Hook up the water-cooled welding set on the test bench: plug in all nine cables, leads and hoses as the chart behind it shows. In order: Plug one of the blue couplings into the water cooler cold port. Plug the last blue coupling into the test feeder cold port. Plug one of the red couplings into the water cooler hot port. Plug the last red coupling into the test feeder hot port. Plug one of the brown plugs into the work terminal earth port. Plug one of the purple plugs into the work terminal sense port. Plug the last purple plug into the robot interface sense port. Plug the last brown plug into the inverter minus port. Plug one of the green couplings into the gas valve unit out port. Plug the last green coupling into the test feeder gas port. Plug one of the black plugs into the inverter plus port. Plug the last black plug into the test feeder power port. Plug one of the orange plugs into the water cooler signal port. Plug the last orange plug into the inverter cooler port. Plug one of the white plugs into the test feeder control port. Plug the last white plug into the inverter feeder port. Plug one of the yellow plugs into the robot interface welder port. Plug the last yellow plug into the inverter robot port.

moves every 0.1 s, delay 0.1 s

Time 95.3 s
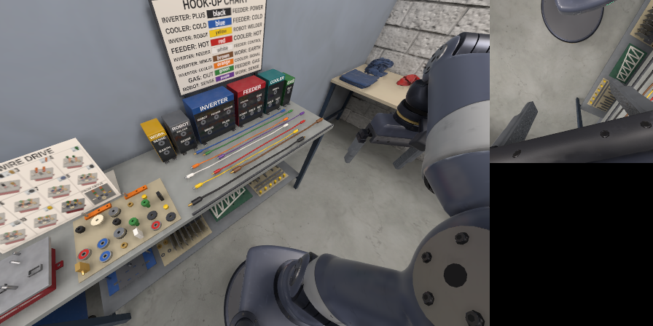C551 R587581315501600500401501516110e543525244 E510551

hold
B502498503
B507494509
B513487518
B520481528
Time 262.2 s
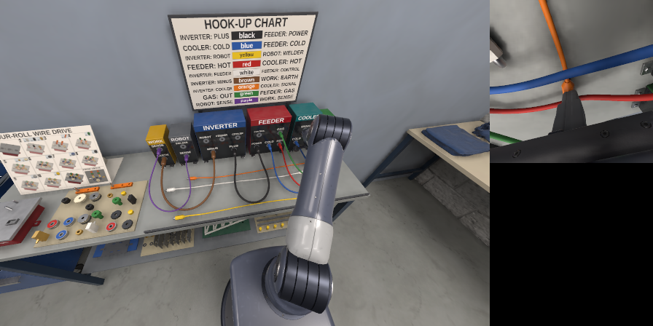C548 R607672410543589513481495598000e562569337 E492548

hold
hold
R496498493498501501500
R492492490497501501514
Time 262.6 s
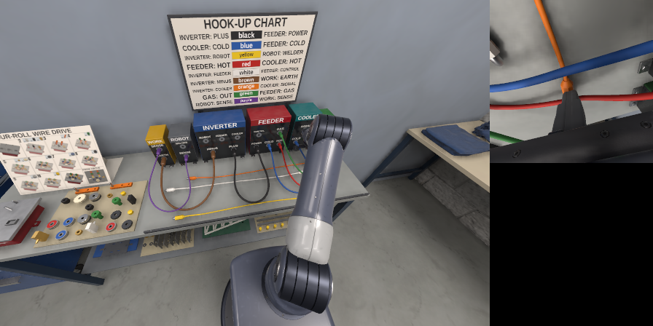C548 R607672410543589513481495598000e562569337 E492548

R490488490496502501500
R489487491497502501527
R490487492497501501500
R491487493497501501500
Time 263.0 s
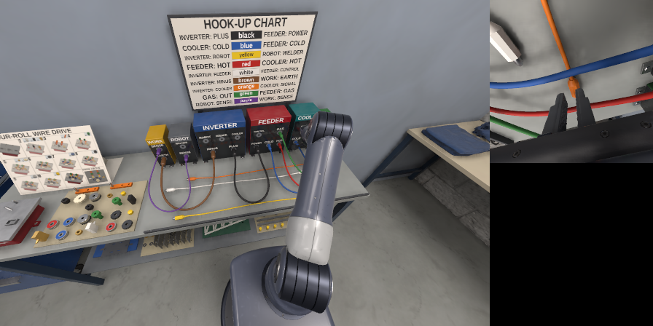C548 R603668406542590508483499599020e560566335 E492548

R494493495
hold
R500499499
hold
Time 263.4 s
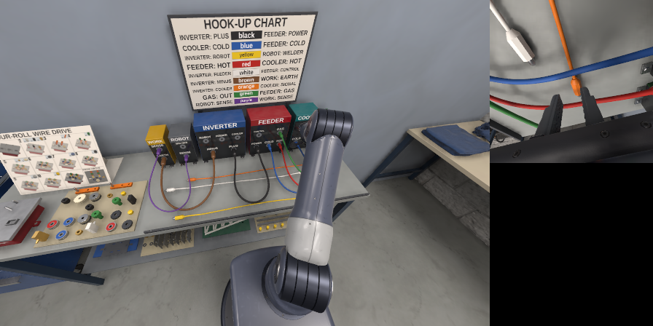C548 R601665404541591505484502599029e559564334 E492548

hold
hold
R504507503501501500500
R507514507502503500500
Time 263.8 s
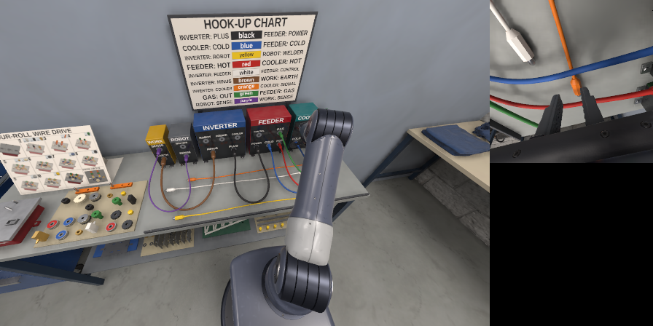C548 R601665404541591505484502599029e559564334 E492548

R506517505
R503516501
R501514499
R501511499
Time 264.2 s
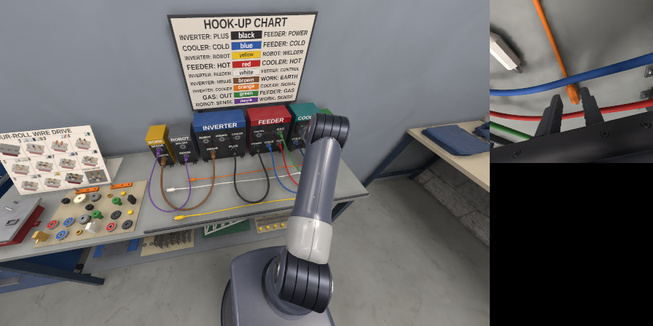C548 R603671407541591505487500599029e560569337 E492548

R508509500
R515509501
R512505500
hold
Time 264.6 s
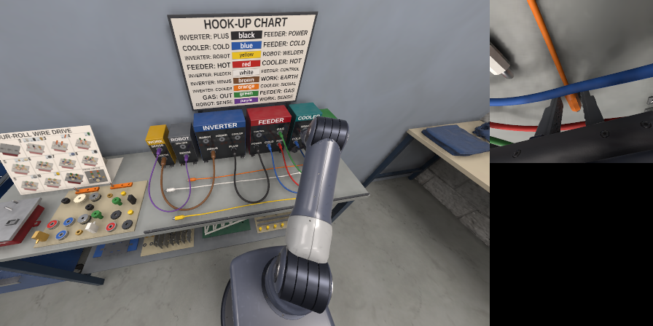C548 R607676407541591505487500599029e563573339 E492548

hold
R500499499500500499471
hold
hold
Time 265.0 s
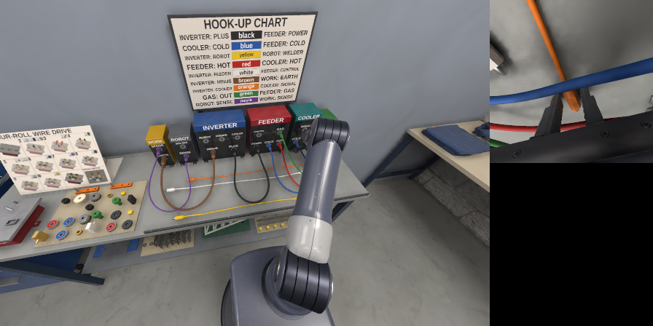C548 R608677407542591505487500599029e563573339 E492548

hold
hold
hold
hold
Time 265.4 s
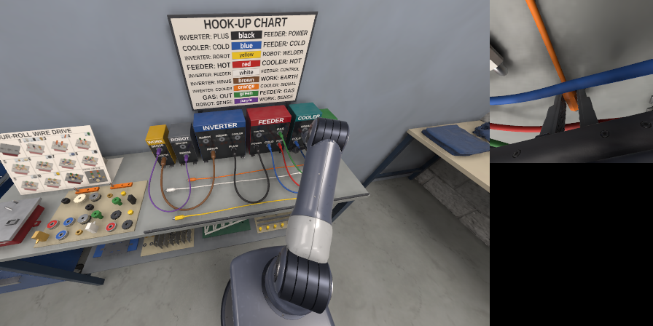C548 R608677407542591505487500599018e563573339 E492548

hold
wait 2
R485493497
R474486491
R484484474
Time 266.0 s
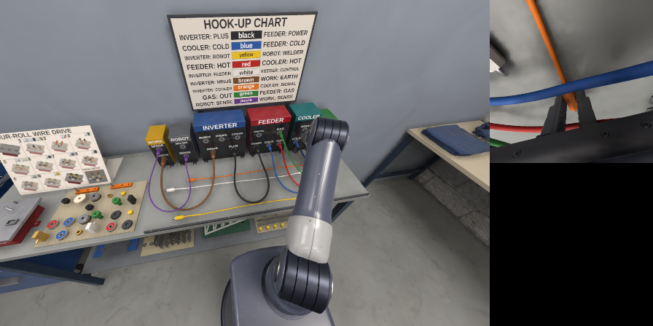C548 R605676407542591505487500599018e561572339 E492548

R503487459500499501500
R511487464500495501500
R511484477500490500500
R509483489500485500500
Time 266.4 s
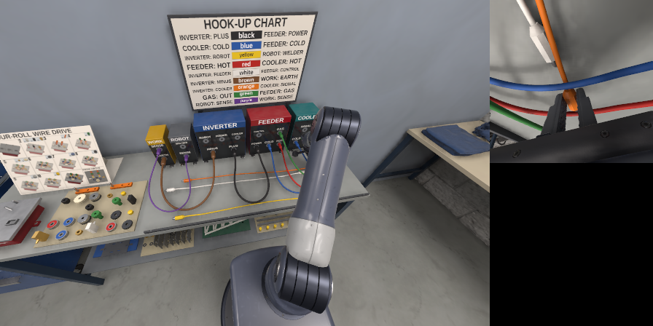C548 R603670394541591507483500599018e561560331 E492548

R508483495500483500500
R506482499500482500500
R504481502500482500500
R502481505500482500500
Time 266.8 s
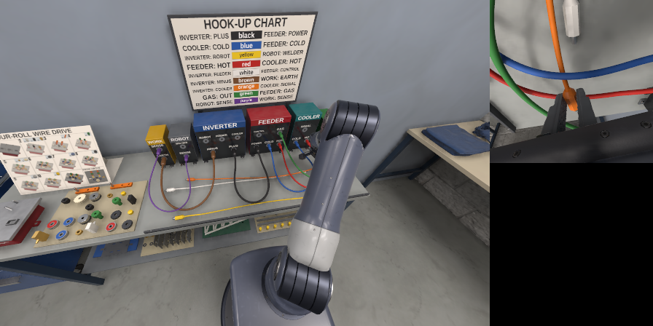C548 R607663391539591517460500592018e562552323 E492548

R500481508500482500500
R498482509500482500500
R496483510500482500500
R495483511500482500500
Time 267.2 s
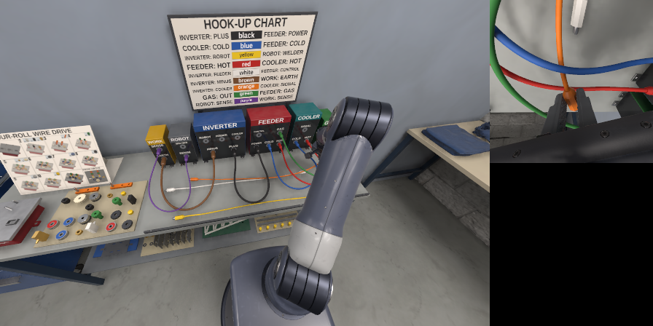C548 R607655394533591527437500577018e563549319 E492548

R493484512500482501500
R492484514500481501500
R491484515501481500500
R491486515501482500500
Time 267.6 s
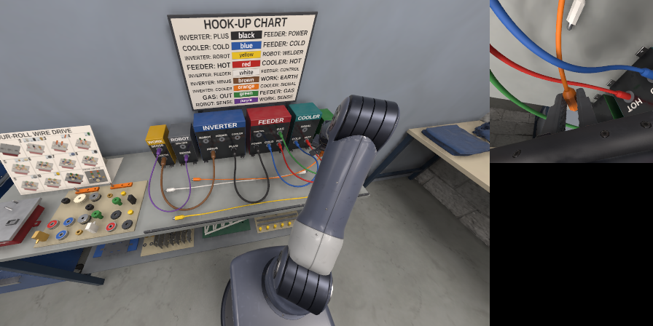C548 R604648400524591534418500557018e563547317 E492548

R491488515500482500500
R491490516500482500500
R491491517500482501500
R491493519500482501500
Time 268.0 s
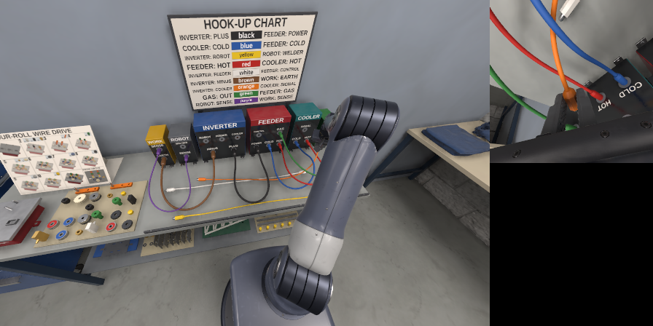C548 R600643407514591540405500533018e563547317 E492548

R492495520500482500500
R492497520500482500500
R492498520500482500500
R493499518500482500500
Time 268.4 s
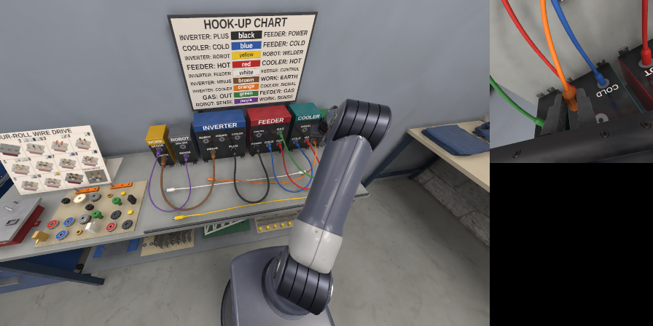C548 R596641416502591542400500506018e565552322 E492548

R493499515500483500500
R494499517501489500500
R495499520
R497499513
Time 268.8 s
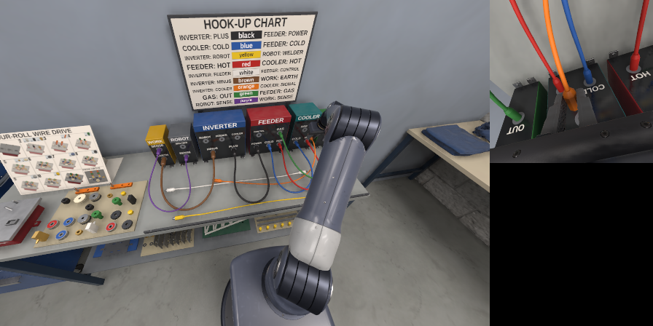C548 R593641424492591542402500482018e567558327 E492548

hold
hold
hold
R498500503
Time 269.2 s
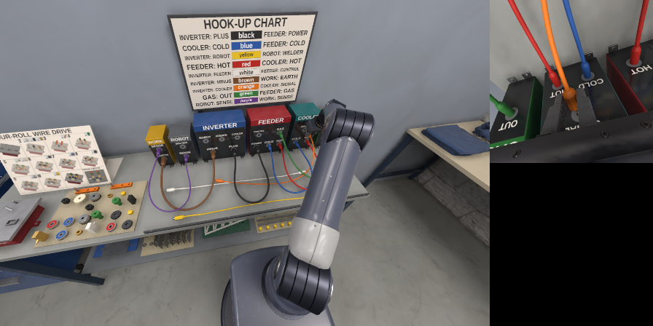C548 R593641428492590542402500482018e567561329 E492548

R497501508
R497500509
R498499508
R499499508500500500500
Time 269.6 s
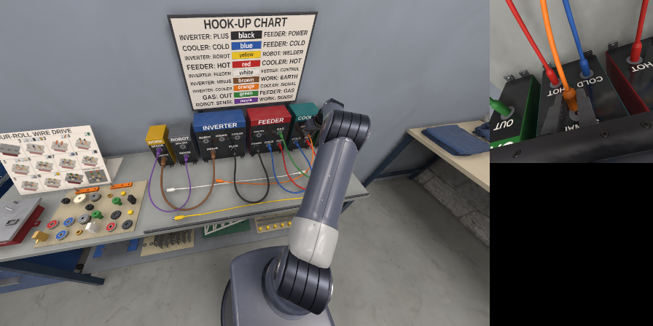C548 R592641431492591542402500482018e567563331 E492548

R499499509
R498498509
R498498509
R498499509
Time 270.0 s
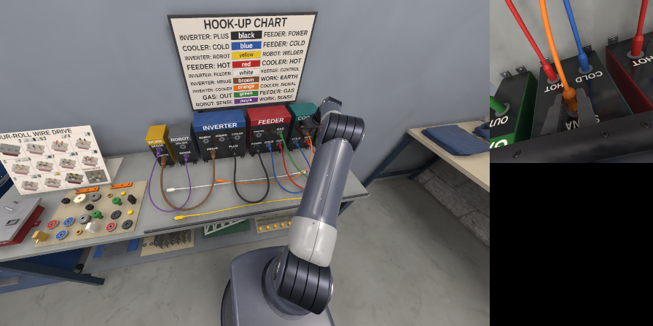C548 R591642434492591541402500482018e567567334 E492548

R498499510
R498499509
hold
hold
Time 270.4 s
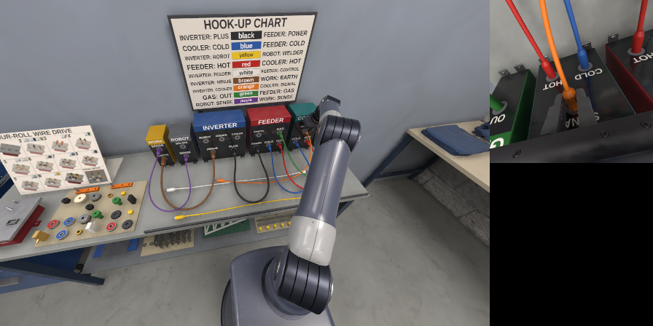C548 R591641436492591540402500482018e567569336 E492548

R500499501
R500499497
R501499496
hold
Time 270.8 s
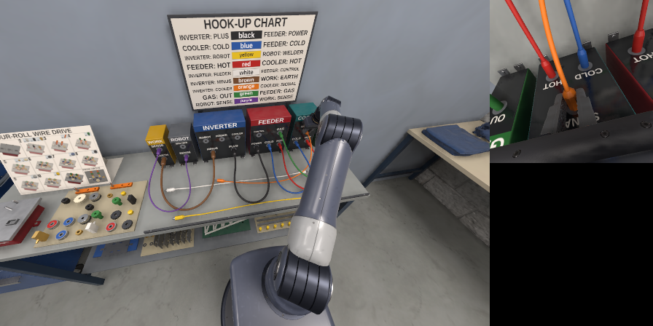C548 R591642435492591542402500482018e567568334 E492548

R500498497
hold
R500498497499500500510
R500498497500500500509
R500499497500500500500
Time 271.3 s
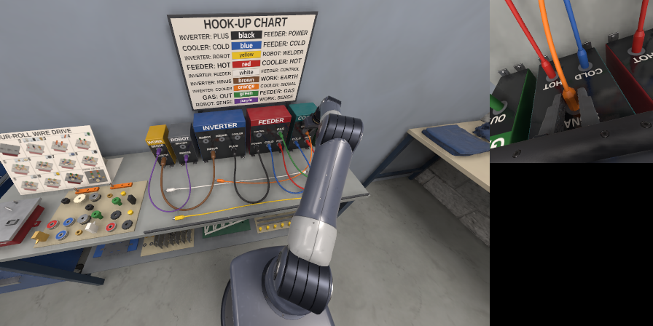C548 R591641435492591541402500482026e567568334 E492548

hold
R500497497500500500503
R498482485
R493470472500499500500
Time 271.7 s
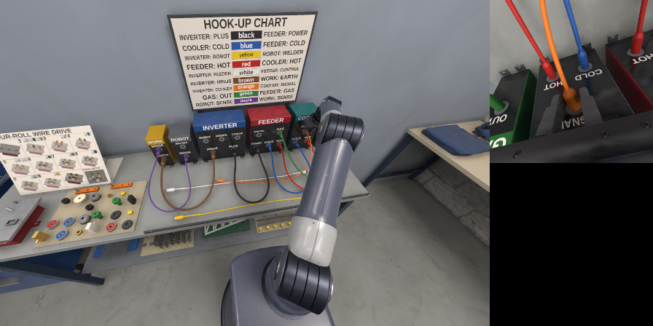C548 R591641434492591541402500482030e567567334 E492548

R479477466500494500500
R464493468500489500500
R455502472500489500500
R453503474499491500500
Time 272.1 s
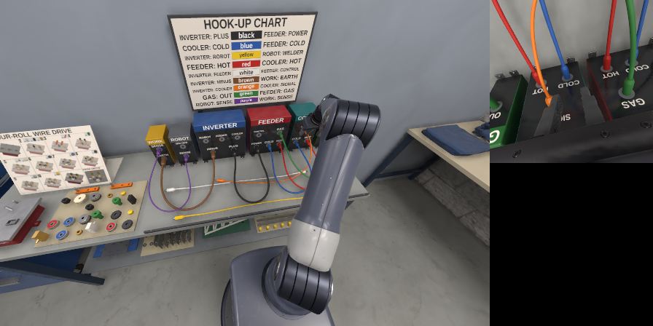C548 R580633421488590541404500471030e562552323 E492548

R458502478499488500500
R462500481500484500500
R459500481500484501500
R453499479500485501500
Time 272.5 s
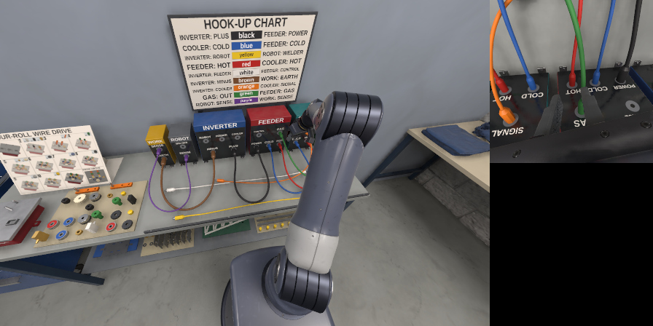C548 R562634412481591538412501453030e554545317 E492548

R449500477500486500500
R449500477500486500500
R449500477499486500500
R450499477499486500500
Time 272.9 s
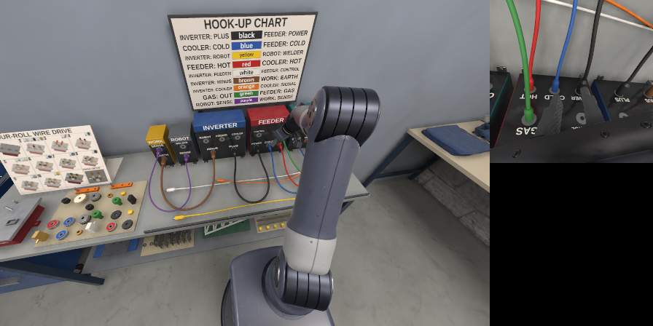C548 R540635402473591533424501436030e547540311 E492548

R450500477500486501500
R449500477500486501500
R449500477500486500500
R450499477500485500500
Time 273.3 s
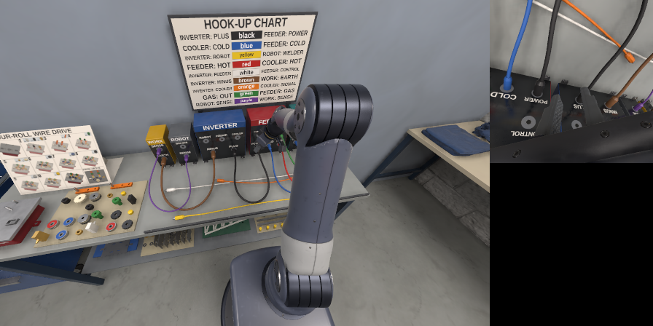C548 R518635392467591526439500421030e539537307 E492548

R455500479500484501500
R461502481499484501500
R462509482499485500500
R462516482500486500500
